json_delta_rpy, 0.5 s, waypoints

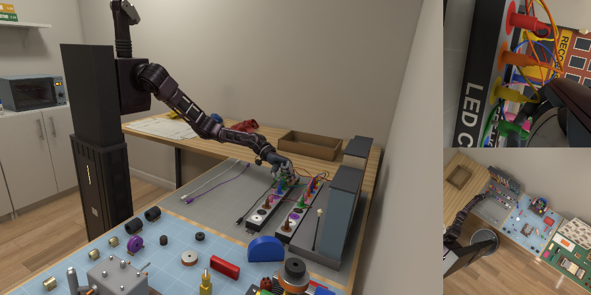R 189 -699 54, -70 -48 -53, 52 -85 8, 2, tips 14 28 90, 15 47 92, 6 37 53, -8 36 47, -18 35 43. Base. Camera -612 -1045 490, 74 58 -35, 63 -78 3

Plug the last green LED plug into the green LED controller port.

{"arm": {"position": {"x": -0.8, "y": -0.4, "z": -6.4}, "rotation": {"roll": 0.0, "pitch": 0.1, "yaw": 0.0}, "grip": 0.00, "thumb": {"thumb_x": 0.9, "thumb_y": 10.1, "thumb_z": -4.6}, "index": {"index_x": 2.0, "index_y": -9.5, "index_z": -5.5}, "middle": {"middle_x": 0.0, "middle_y": 0.0, "middle_z": -0.1}, "ring": {"ring_x": -0.1, "ring_y": 0.1, "ring_z": -0.1}, "little": {"little_x": 0.3, "little_y": 0.0, "little_z": 0.3}}, "base": {"forward": -0.1, "left": 0.0, "turn_left": 0.0}}
